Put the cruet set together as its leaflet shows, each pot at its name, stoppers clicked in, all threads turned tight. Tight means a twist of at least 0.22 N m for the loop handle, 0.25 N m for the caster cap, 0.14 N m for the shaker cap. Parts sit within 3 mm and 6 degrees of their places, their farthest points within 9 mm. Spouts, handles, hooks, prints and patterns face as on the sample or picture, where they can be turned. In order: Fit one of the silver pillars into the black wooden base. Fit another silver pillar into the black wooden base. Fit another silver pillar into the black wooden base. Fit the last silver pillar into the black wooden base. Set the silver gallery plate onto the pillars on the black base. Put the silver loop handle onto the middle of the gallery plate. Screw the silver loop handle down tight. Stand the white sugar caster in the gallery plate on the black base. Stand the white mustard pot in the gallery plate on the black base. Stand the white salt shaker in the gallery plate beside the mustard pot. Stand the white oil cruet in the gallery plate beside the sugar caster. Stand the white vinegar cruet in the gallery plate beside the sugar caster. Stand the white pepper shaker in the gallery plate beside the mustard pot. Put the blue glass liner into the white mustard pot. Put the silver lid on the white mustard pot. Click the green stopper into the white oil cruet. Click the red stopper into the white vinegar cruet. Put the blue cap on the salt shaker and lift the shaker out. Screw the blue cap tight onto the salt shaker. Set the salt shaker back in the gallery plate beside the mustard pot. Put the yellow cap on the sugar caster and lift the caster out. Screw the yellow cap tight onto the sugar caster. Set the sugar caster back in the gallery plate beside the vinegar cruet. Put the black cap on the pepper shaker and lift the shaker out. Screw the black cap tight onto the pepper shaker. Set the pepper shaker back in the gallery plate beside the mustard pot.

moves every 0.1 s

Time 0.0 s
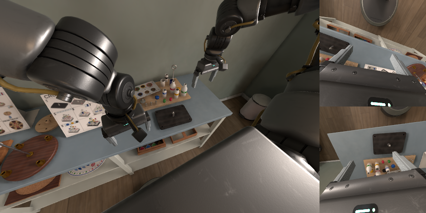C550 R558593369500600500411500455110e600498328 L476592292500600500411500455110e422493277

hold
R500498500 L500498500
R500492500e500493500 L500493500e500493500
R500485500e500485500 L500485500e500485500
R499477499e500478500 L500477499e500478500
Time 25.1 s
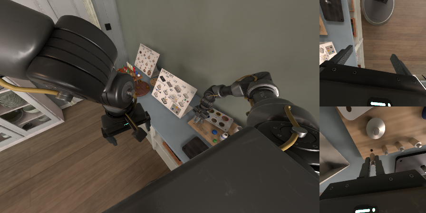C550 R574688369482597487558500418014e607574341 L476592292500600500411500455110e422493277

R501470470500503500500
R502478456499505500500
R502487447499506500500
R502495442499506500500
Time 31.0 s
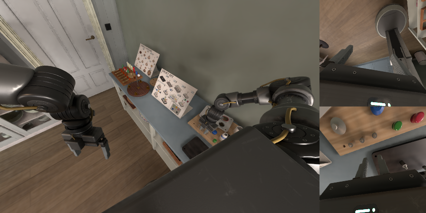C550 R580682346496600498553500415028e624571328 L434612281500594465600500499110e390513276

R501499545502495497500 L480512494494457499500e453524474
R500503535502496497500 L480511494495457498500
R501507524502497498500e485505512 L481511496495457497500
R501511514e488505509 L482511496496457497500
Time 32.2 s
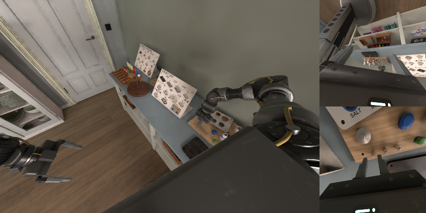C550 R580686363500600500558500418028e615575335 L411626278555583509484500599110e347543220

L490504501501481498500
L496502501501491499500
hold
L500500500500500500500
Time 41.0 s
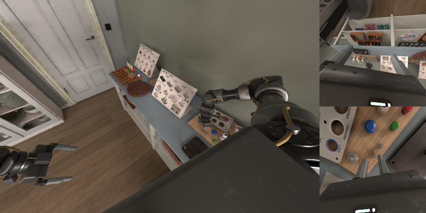C550 R587685355522598498493500400028e612576336 L408627278554582519467500594110e346546212

hold
hold
hold
hold
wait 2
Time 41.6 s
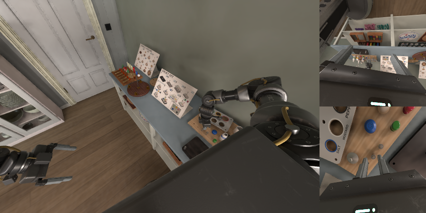C550 R587686355522597499493500400028e612577336 L408627278554582519467500594110e346546212

R500506500
R500513500
R500520500
R500523500
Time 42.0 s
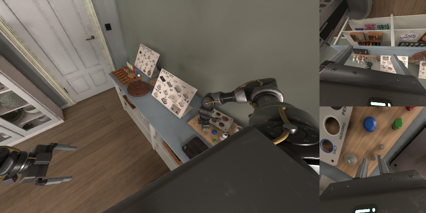C550 R587692355522597499493500400028e611579337 L408627278554582519467500594110e346546213

R501520500
R500513499
R500506500
hold
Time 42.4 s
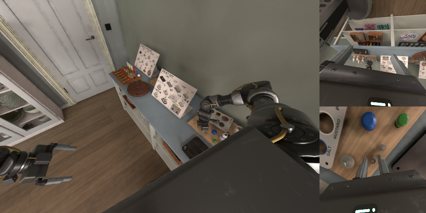C550 R587697355522597499493500400028e608583337 L408627278554582519467500594110e346546212

hold
R500499500500501500472
hold
R500500500
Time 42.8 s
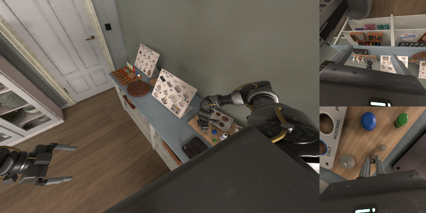C550 R587697355522597498492500400014e608583337 L408627278554582519467500594110e346546212

hold
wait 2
R500498500
R500495500
R500492501
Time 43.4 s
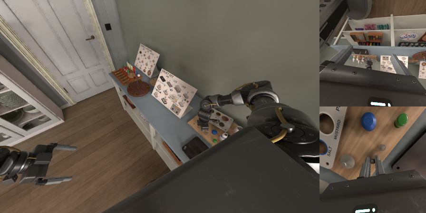C550 R587696355522597498492500400014e609583337 L408627278554582519467500594110e346546212

R500489500
R501481498
R502474495
R504470486500501500500
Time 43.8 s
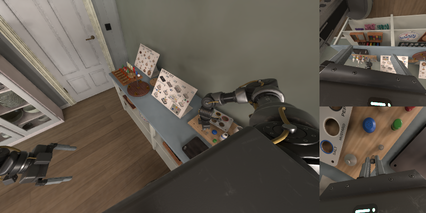C550 R588690354522597499492500400014e612579336 L408627278554582519467500594110e346546212

R507472475500502499500e518481492
R511481462500503500500
R514492452499504500500
R516500446499504500500
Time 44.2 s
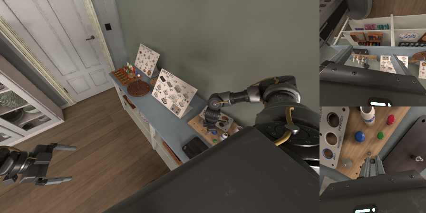C550 R591681341522597498488501401014e620573331 L408627278554582519467500594110e346546212

R516502444499505500500
R515503444500505500500
R515503444500505500500
R515503446500504500500
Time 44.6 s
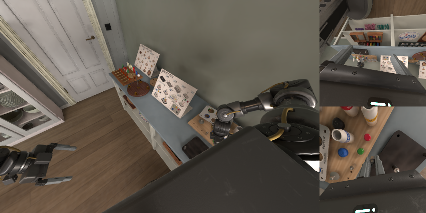C550 R597682319523597497482501402014e627572323 L408627278554582519467500594110e346546212

R515503447499504501500
R513503453499504501500
R511503460500504500500
R508506470
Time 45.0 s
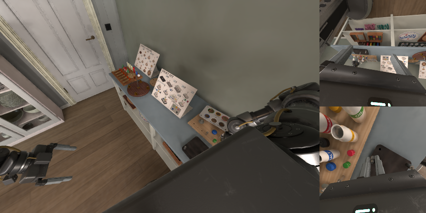C550 R603684300522597495477500403014e632572317 L408627278554582519467500594110e345546213

R506510479500501500500
R504513488
R502513494e496507503
R500508498
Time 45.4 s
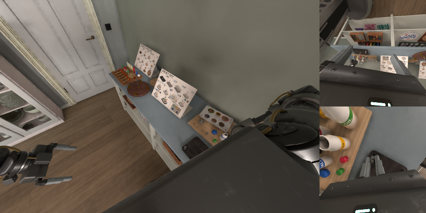C550 R605688294522597495476500403014e632574316 L408627278554582519467500594110e346546213

R499503500500501500500
hold
hold
hold
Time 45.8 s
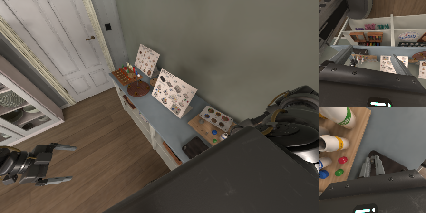C550 R604689294522597495475500403014e632575317 L408627278554582519467500594110e346546213

hold
hold
R501504500500499501500
R502509499
R502512499
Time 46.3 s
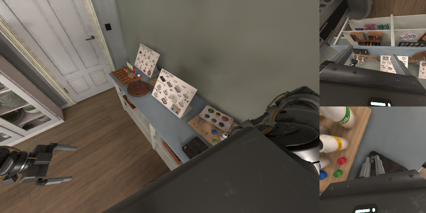C550 R605691294521598495476500403014e632575317 L408627278554582519467500594110e346546212

R501513499
R499512500
R499510500
R500507500
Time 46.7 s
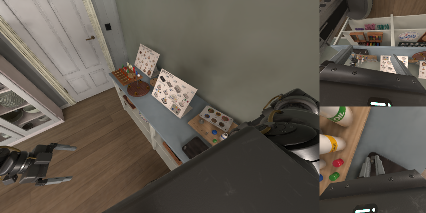C550 R605696294521598495476500403014e630579317 L408627278554582519467500594110e346546212

R500506500
hold
hold
hold
R500502500500500500514
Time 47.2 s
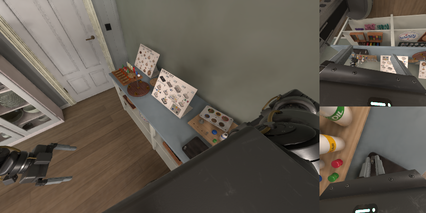C550 R605697294522598495476500403014e630580318 L408627278554582519467500594110e346546213

hold
hold
hold
R500498500
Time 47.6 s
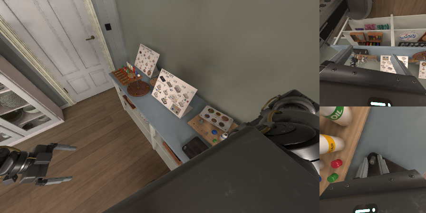C550 R605697294522597495476500403028e629580318 L408627278554582519467500594110e346546212

R500492500
R500486500
R500479500
R500474502
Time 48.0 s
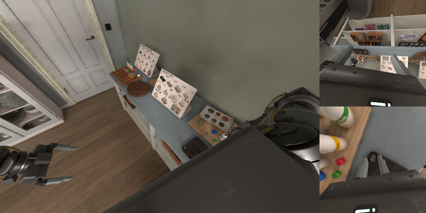C550 R605691294522598495476500403028e631577317 L408627278554582519467500594110e346546212

R499472509500496501500
R496474518500491502500
R493482534500484504500
R490491548501478506500
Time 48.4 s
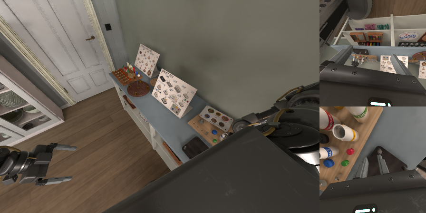C550 R603682303518598498491500400028e635569315 L408627278554582519467500594110e346546213

R488497558500474507500
R487499561500472507500
R486499561499471507500
R486499559499472507500
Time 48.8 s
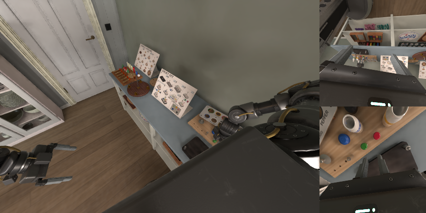C550 R598682326508600502528500404028e634566316 L408627278554582519467500594110e346546212

R487499553498474507500
R489499546498477506500
R492503535498483504500e489503514
R495507526499488502500
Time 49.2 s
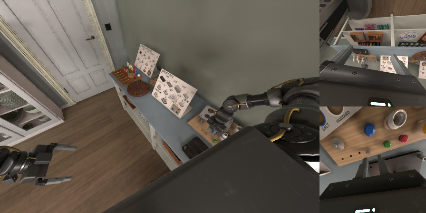C550 R594682343500600500554500416028e631567321 L408627278554582519467500594110e346546212

R497511515500493501500
R499513506500496501500
R500509501
R500504500
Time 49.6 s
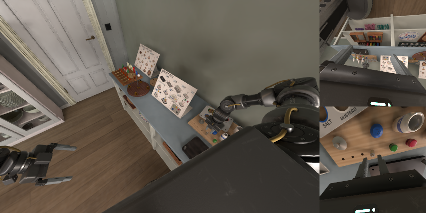C550 R593686346499600500558500419028e628570324 L408627278554582519467500594110e346546212

hold
hold
hold
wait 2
R501506500
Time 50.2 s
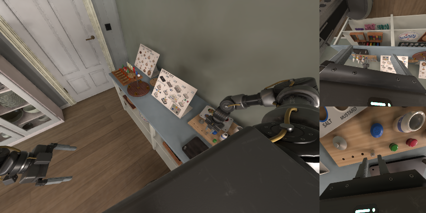C550 R593686346499600500558501419028e628570324 L408627278554582519467500594110e346546212

R501514500500501499500
R500521500
R500523500
R500519500
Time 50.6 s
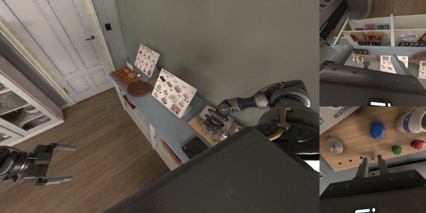C550 R593693346500600500557500418028e625574326 L408627278554582519467500594110e346546212

R500513500
R500506500
hold
hold
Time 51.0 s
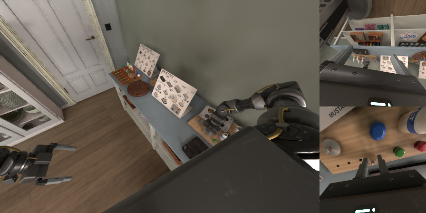C550 R593697346500600500557500418028e623576327 L408627278554582519467500594110e346546213

R500500500500500500472
hold
hold
hold
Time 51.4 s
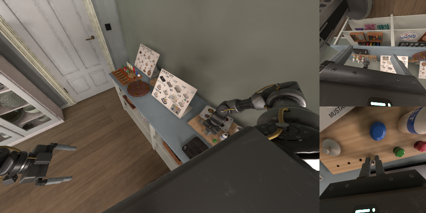C550 R593697346500600500557500418014e623576326 L408627278554582519467500594110e346546212

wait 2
R500497500
R500494500
R500490500
R500487500500499500500
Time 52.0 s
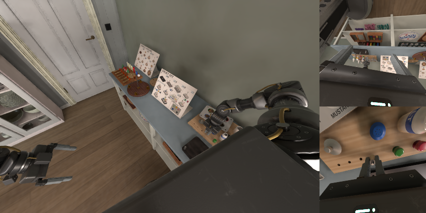C550 R593695346500600500557500418014e624575326 L408627278554582519467500594110e346546212

R495481498500494500500
R489477495500488500500
R479479491500479500500
R471486488499472500500
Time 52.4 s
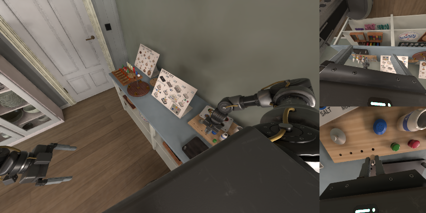C550 R589687345500600500569500428014e626571325 L408627278554582519467500594110e345546213

R467492486499468500500
R467496486500468500500
R473501488500473500500e486507512
R479505490500479500500e486508511
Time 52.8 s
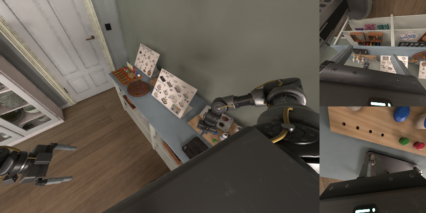C550 R578685340500600500591500459014e622574329 L408627278554582519467500594110e346546212

R487510494500487500500e489508508
R493512496500493500500
R498509498
hold
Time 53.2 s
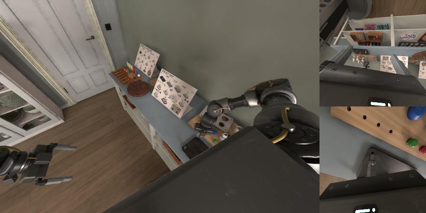C550 R573689338501600500597499475014e618577332 L408627278554582519467500594110e346546212

hold
R500500500
hold
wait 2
R499504500
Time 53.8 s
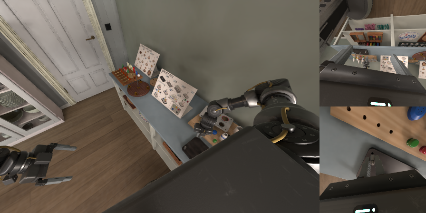C550 R573690338500600500597500474014e618577332 L408627278554582519467500594110e346546212

R499508500
R499512500
R499513500
R500512500
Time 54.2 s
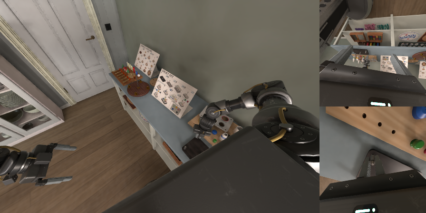C550 R573694338501600500597499474014e616579332 L408627278554582519467500594110e346546212

R500510499501500501500
R500507500
R500505500
R500503500
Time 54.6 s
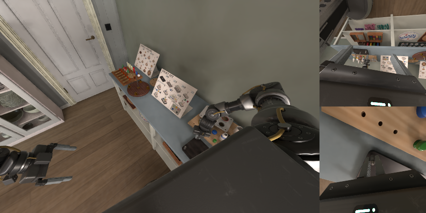C550 R573697338500600501597501474014e616581332 L408627278554582519467500594110e346546213

hold
hold
R500501500500500500514
hold
hold
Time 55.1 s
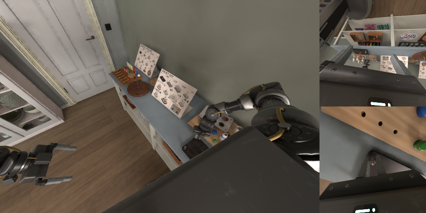C550 R573697338500600501597500474018e616581332 L408627278554582519467500594110e346546213

hold
hold
hold
R500497500
R500491500
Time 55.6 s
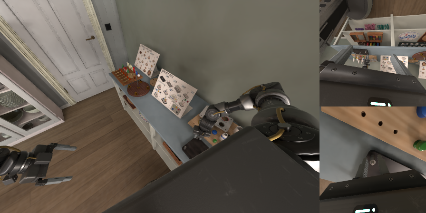C550 R573697338500600501597500474028e616581332 L408627278554582519467500594110e346546213

R500484500
R500477500
R503474503500498500503
R508472507500495499500
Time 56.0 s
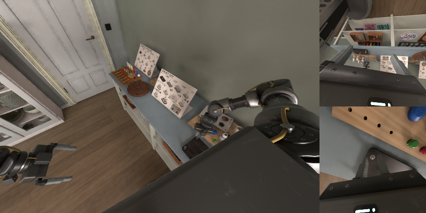C550 R574688338500600501597500476031e619577331 L408627278554582519467500594110e346546213

R516477515502490499508
R526485524503484500500
R536494532504480500507
R542498538505476500500
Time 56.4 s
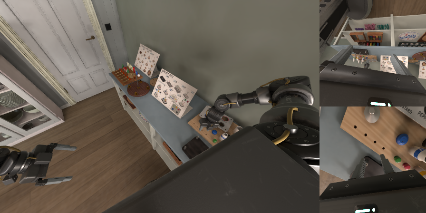C550 R585682348500600505600500498043e625570327 L408627278554582519467500594110e346546213

R543499540506475500508
R543500541506474500500
R543499541506473501507
R542499540505474502500
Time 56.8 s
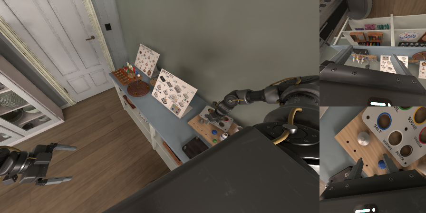C550 R602682364496599512594500533058e629567323 L408627278554582519467500594110e346546212

R542499539505474502507e499496502
R541500538505475502500e495501506
R538499536505476502504
R533500531504479502500
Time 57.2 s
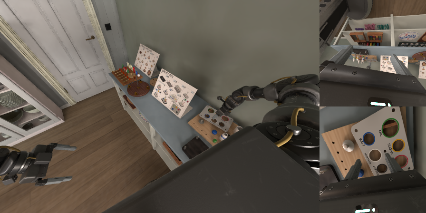C550 R617682379488598515578500562069e628567325 L408627278554582519467500594110e346546212

R527501525503483502500
R520506518502488502500
R513510511501492501500
R507513506501496500500
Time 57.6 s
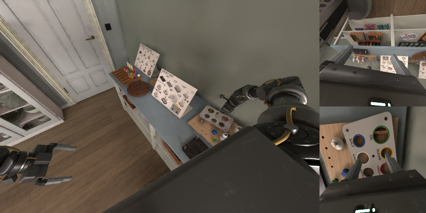C550 R625684386483597515567501574069e622572329 L408627278554582519467500594110e346546212

R503511502501498500503
R500506501
hold
hold
hold
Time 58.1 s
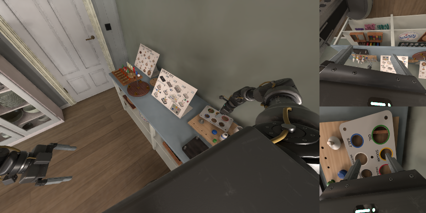C550 R625687386483597515566500575072e620575330 L408627278554582519467500594110e346546212

hold
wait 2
R501504499500501499500
R502510499
R501518500
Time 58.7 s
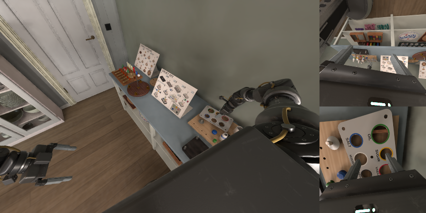C550 R625688386484597516567499574072e620577330 L408627278554582519467500594110e346546213

R501523500
R500523500
R500519500
R500513500
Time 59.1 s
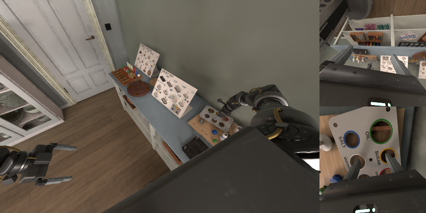C550 R626697386484597515567500574072e615585331 L408627278554582519467500594110e346546212

R500509500500500500500
hold
hold
hold
R500500500500500500460
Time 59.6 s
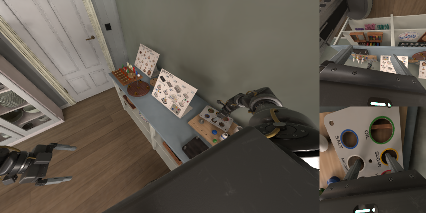C550 R626699386484597515567500574072e613588331 L408627278554582519467500594110e346546212

R500500500500500500460
R500500500500500500460
R500500500500500500460
R500500499500500500490
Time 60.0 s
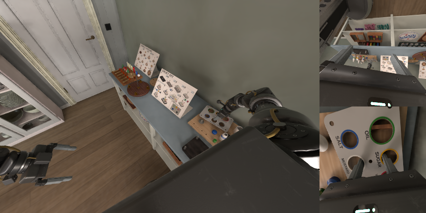C550 R626699386483597515567500574054e613588331 L408627278554582519467500594110e346546212

R500500499500500500490
R500500500500500500490
hold
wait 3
R500493500
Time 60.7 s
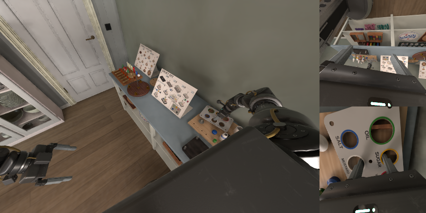C550 R625699386483597515567500574053e613588331 L408627278554582519467500594110e346546212

R500483499
R500467498
R497455496500501500500
R491452491500502500500
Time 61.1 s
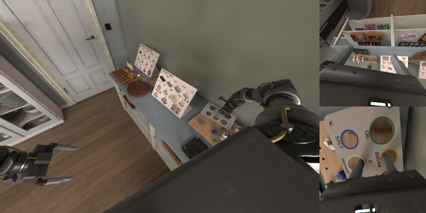C550 R625686385484598516568499573053e620576329 L408627278554582519467500594110e345546212

R485458486500503500500
R482472483500504501500
R480487481500504501500
R476497473499505501500
